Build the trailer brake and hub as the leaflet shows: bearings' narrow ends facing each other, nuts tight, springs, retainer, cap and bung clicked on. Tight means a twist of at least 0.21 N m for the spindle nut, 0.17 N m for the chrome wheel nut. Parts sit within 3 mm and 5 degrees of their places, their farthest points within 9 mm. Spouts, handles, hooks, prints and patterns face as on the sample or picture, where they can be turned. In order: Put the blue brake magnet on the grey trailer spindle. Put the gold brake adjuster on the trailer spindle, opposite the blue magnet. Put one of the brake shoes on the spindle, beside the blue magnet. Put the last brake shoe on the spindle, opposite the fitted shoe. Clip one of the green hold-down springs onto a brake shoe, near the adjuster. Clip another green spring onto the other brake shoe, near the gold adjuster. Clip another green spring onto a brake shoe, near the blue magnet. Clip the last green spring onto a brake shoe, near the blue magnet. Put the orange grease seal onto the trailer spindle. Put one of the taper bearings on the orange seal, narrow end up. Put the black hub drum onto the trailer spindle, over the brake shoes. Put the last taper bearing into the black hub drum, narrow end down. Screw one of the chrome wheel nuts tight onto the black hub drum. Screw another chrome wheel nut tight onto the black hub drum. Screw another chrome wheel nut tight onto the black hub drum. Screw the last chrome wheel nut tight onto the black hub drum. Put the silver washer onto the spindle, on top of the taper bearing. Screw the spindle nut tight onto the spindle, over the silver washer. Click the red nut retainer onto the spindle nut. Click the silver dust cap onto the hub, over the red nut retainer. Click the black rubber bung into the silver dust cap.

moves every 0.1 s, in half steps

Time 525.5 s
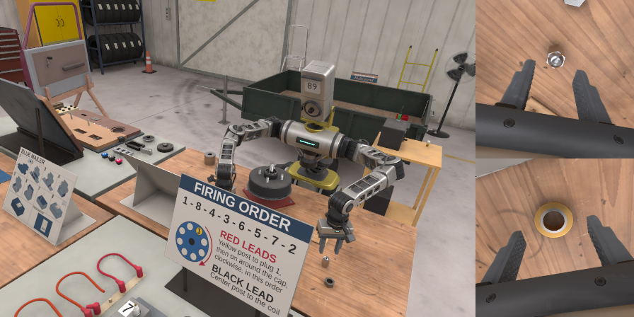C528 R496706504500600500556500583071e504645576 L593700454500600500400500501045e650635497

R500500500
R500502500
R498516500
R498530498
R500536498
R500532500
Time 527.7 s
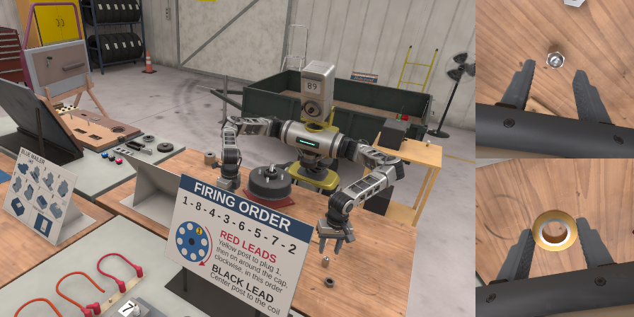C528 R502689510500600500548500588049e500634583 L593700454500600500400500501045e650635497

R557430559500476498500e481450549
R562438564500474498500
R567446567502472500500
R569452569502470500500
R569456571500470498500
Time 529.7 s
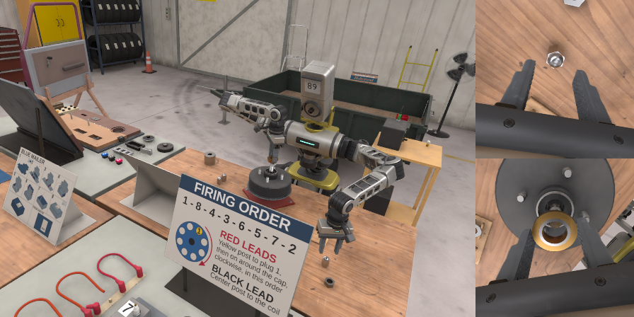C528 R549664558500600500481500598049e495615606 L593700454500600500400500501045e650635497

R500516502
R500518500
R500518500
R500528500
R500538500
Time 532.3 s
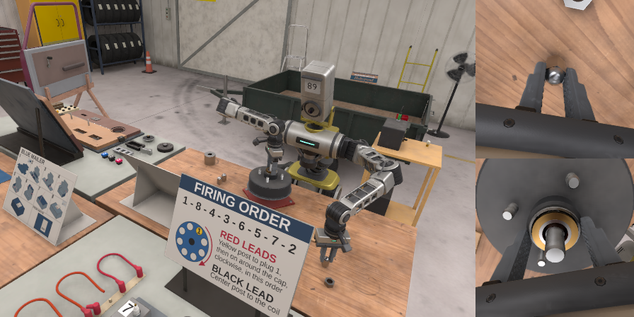C528 R549680558500600500481500598058e493621604 L593710454500600500400500502021e649640496

hold
R500498502 L500498500
R500486502 L500484500
R500468502 L497466504
R493450503500498500500 L491446519500498500500
R483442505500494500500 L482434535500496500500
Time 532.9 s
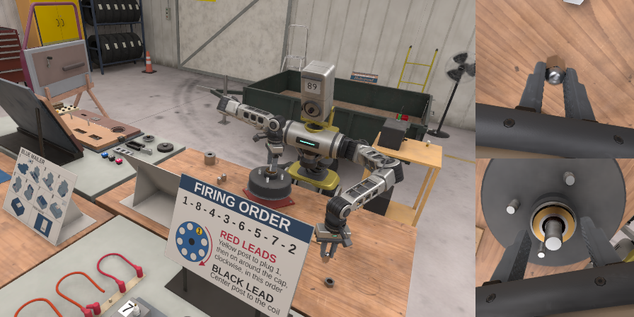C528 R548673559500600500480500598058e493619605 L592703455500600500400500501021e650636497

R456448517500482500500 L472432556500494500500e504456513
R430458526500470500500 L463440573500490500500e500454514
R413478533500464500500 L457448582500490500500
R407498534500462500500 L455452583502490500500
R407512534500460502500 L454456585502490500500
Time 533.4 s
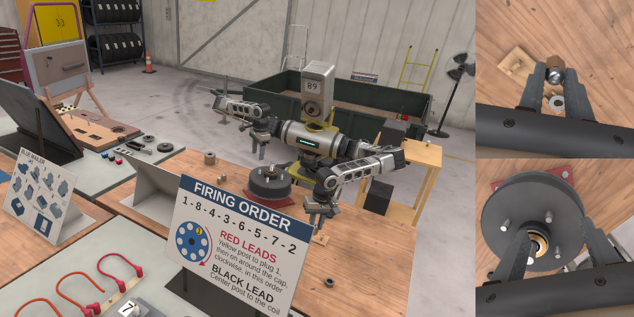C528 R529665566501600500455500589058e486625622 L582687475500600500400500493021e649625500

R409518534500460502500e481544572 L456460588500490500500
R409524534500462502500e487542571 L456462588500488500500
R409526534500462500500 L454462587502488500500
R409528532502462500500 L454460587502490500500
R411530533502462502500 L454462587500490500500
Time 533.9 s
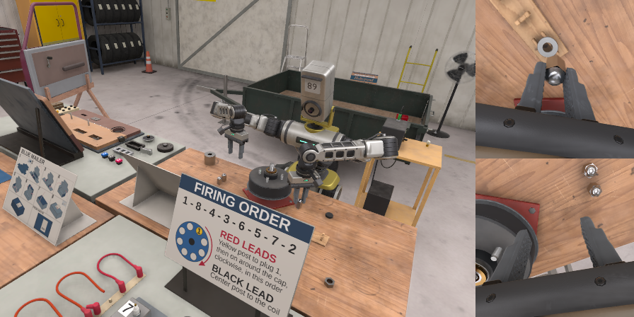C528 R504671575501600500426501567058e482638641 L570676499500600500401500483021e641616505

R417534532500464502500 L454462587500488500500e456462531
R424536527500466502500 L454460587502488500500e455462535
R444534520500474502500 L454460587502490500500
R467530512500484500500 L456462586500490500500
R485520505 L456462586500490500500
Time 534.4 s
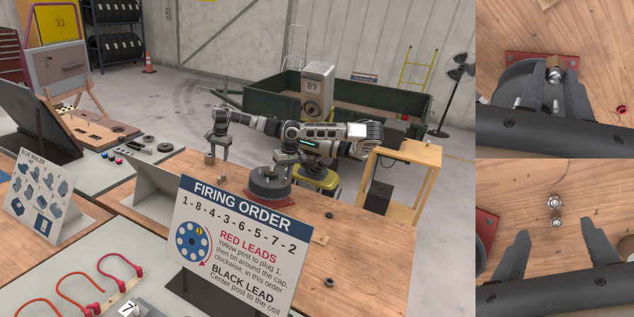C528 R486680582500600500411500545058e484645651 L557666524500600500404500472021e628607515

R494510501 L454462587502490500500
R498504500 L454464587502488500500
R500502500 L454468589500488500500
L453478591500490502500
L454490589500490502500
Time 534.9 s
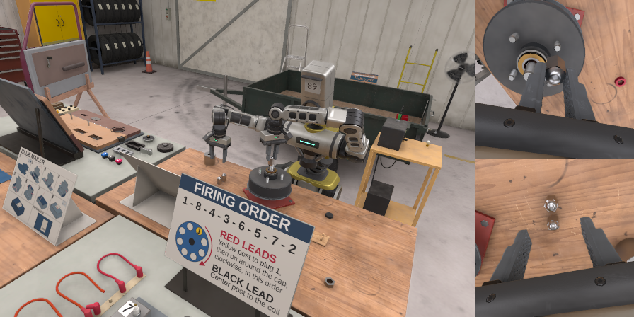C528 R486682582500600500410500544058e484646652 L544657548500600500407500462021e614601529

L457518582500490500500
L463544569500490500500
L478552541
L491546517
L497532504
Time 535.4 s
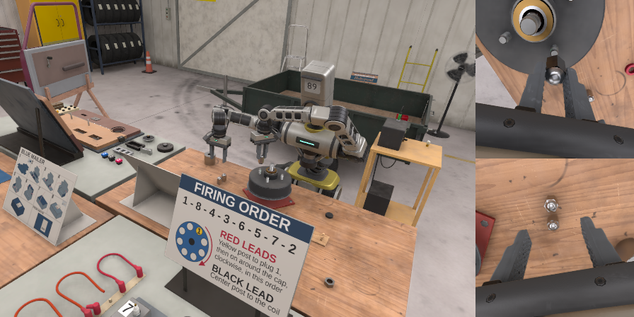C528 R486682582500600500410500544058e484646652 L536667564500600500410500456021e603603537

L500518500
hold
hold
hold
hold
L500500500500494500500
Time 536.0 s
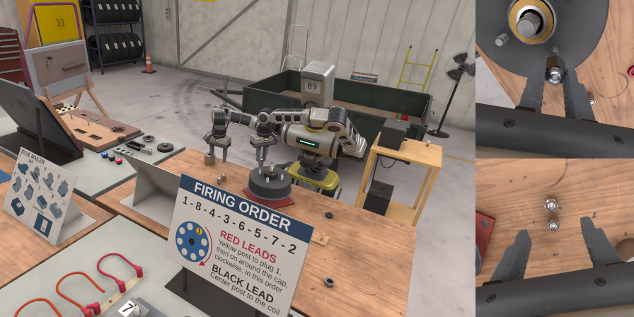C528 R486682582500600500410500545058e484646652 L536669564500600500410500457021e603604537

L500502500500488500500
L500504500500480500500
L500506500500474500500
L500508500500470500500
L500508500500466500500
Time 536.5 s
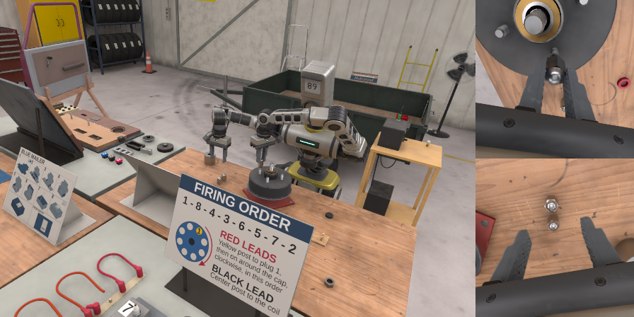C528 R486682582500600500410500545058e484646652 L536670563500600500421500439021e603603538

L502506498500466500500
L502506500502470500500
L500506500502478500500
L500508500500484500500
L500512500
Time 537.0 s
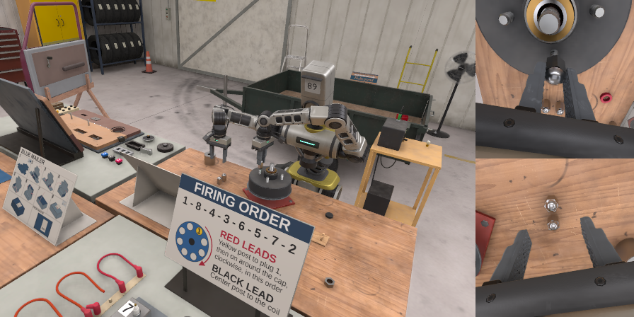C528 R486682582500600500410500545058e484646652 L537673563500600501439500421021e603602540

L500514500500498500500
L500518500
L500524500
L500522500
L500516500
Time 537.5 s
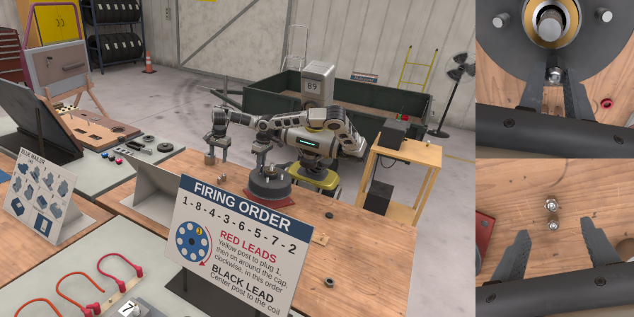C528 R486682582500600500410500545058e484646652 L537678563500600501439500421021e602603539

hold
hold
hold
L500502500500526500500
L498500500500554500500
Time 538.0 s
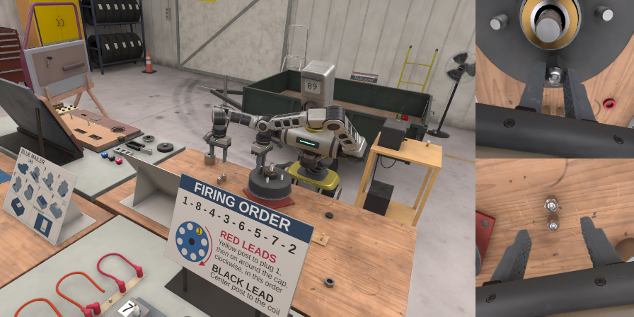C528 R486682582500600500410500544058e484646652 L537679563500600500433500425021e601604539

L498500500500580500500
L500500500500600502500
L500500500500610500500
L498500500500610500500
L500500500500610502500
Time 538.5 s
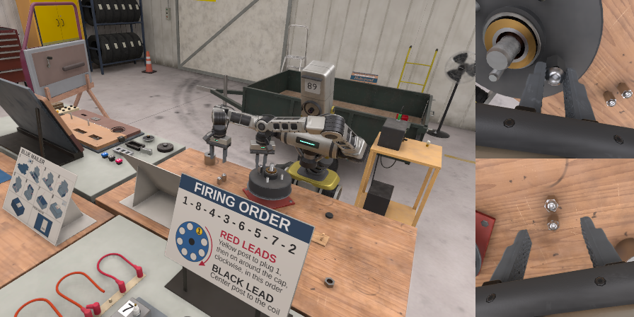C528 R486682582500600500410500545058e484646652 L537679563501600500400501508021e600611531

L498500500500610502500
L498500500500610500500
L498500500500610502500
L498500500500610502500
L498500500500610502500
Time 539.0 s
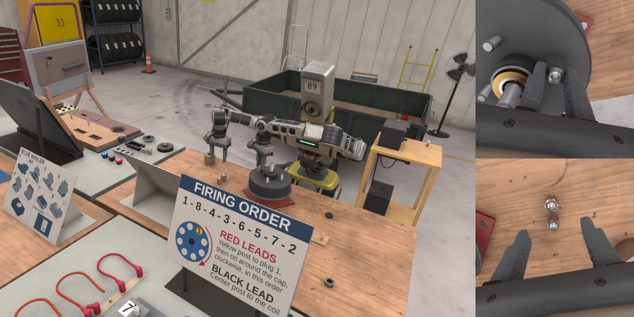C528 R486682582500600500410500545058e484646652 L537679563501600500457501590021e598619526

L498500500500610502500e496520489
L498500500500610502500
L498500500500610502500
L498500500500610500500
L498500500500610500500
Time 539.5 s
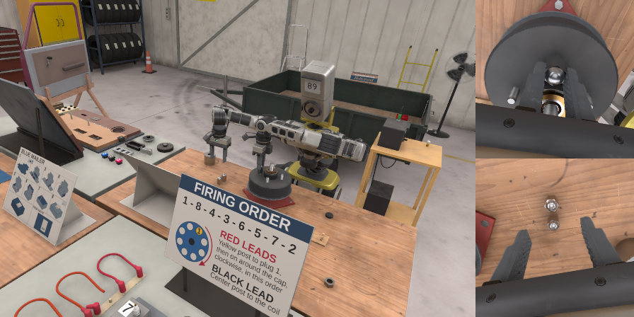C528 R486682582500600500410500545058e484646652 L537679563500600499557500582021e596625524

L498500500500610502500
L498500500500610502500
L498500500500610500500
L498500500500610500500
L500500500500610500500
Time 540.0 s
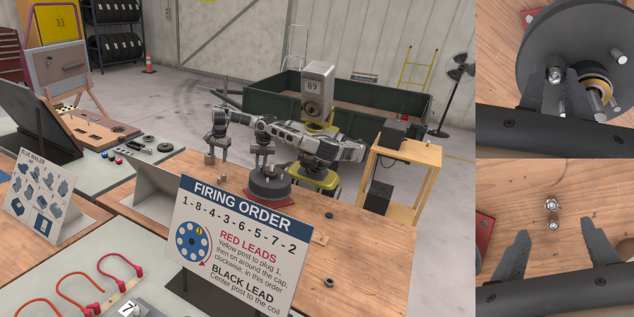C528 R486682582500600500410500545058e484646652 L536679563500600500600500492021e595631522

L500500500500610500500
L500500502500610500500
L500500502500610500500
L500500502500610500500
L500500500500610500500
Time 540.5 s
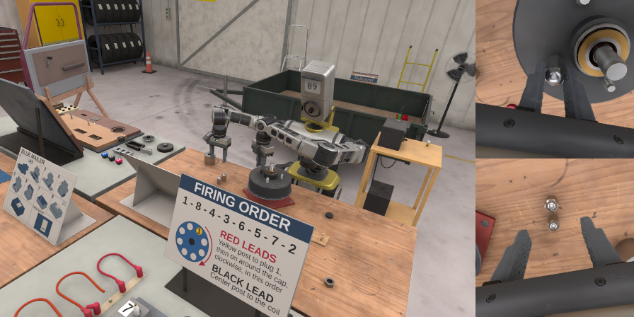C528 R486682582500600500410500545058e484646652 L536679563500600500543500410021e594636521

L500500500500608500500
L500500500500588500500
L500500500500562500500
L500500500500532500500
L500500500500510500500
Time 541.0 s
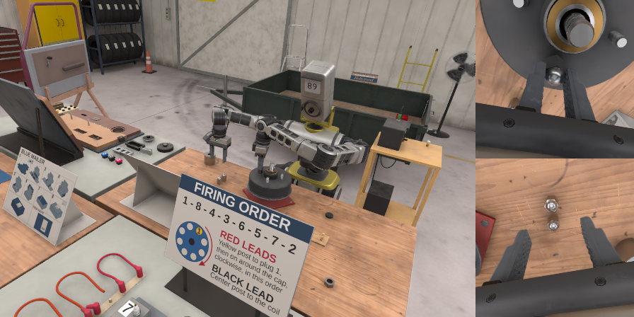C528 R486682582500600500410500545058e484646652 L536679563500600500475500403021e593638521

hold
hold
L500500500500500500510
hold
hold
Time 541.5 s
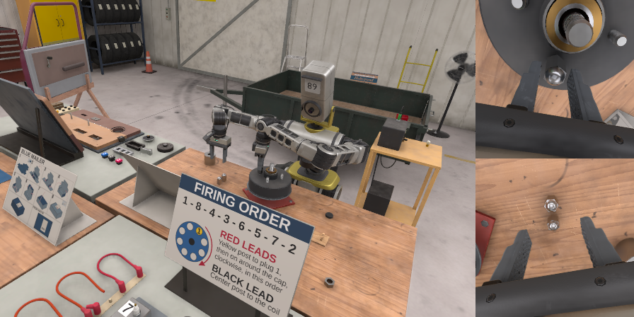C528 R486682582500600500410500545058e484646652 L536679563500600500474500403031e593639521

hold
L500496500500486500500
L500490500500462500500e506472503
L500488500500432500500e511456504
L500494500500406500500e511462504
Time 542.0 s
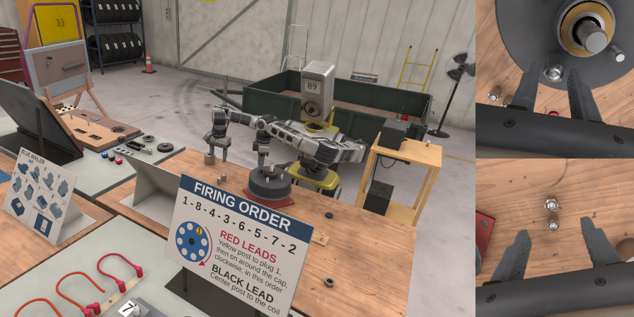C528 R486682582500600500410500545058e484646652 L536677563500600500512500401031e594633521

L500498500502394500500
L498500500502390500500
L500500500500388500500
L500500502500388500500
L500500500500388500500
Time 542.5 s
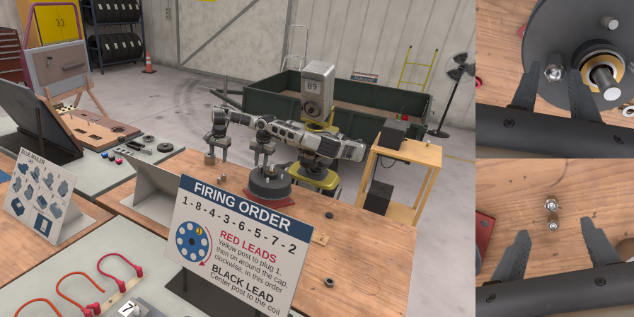C528 R486682582500600500410500545058e484646652 L536677563499600500592500462031e596628523

L500500500500388500500
L500500500500388500500
L500500500502388500500
L500500500500388500500
L500500500500388500500
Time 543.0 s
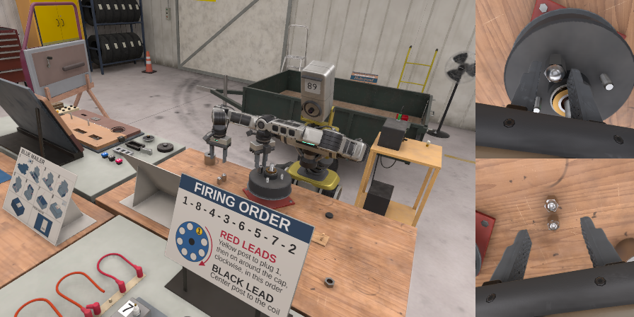C528 R486682582500600500410500544058e484646652 L536677563500600499578500562031e597622525

L500500500500388500500
L500498500500388500500
L500500500500388500500
L500500500500388500500
L502500500500388500500
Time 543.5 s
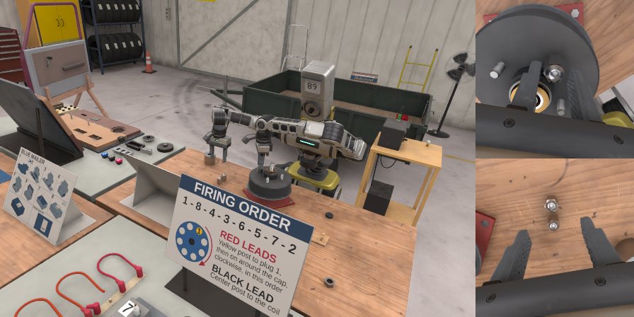C528 R486682582500600500410500545058e484646652 L536677563501600500483501598031e599616528

L500500500500388500500
L500500500500388500500
L500500500500388500500
L500500500500388500500e509468528
L500502500500388500500
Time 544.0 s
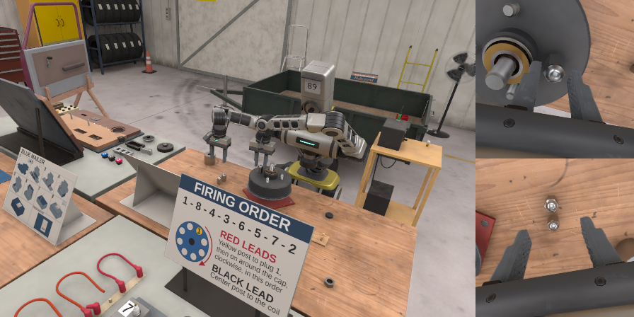C528 R486682582500600500410500545058e484646652 L536677563501600500405501532031e601608534

L500504502500398500500
L500506500500416500500
L500504500500442500500
L500502500500470500500
L500502500500488500468
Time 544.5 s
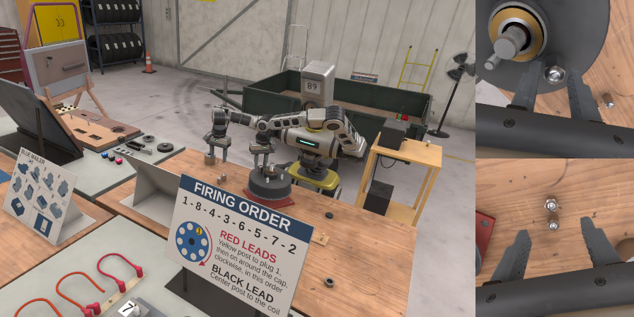C528 R486682582500600500410500545058e484646652 L536678563500600500403501475031e601603540

hold
hold
L500500500500500500500
L500500500500514500500
L500502500500538500500
L500502500500566500500
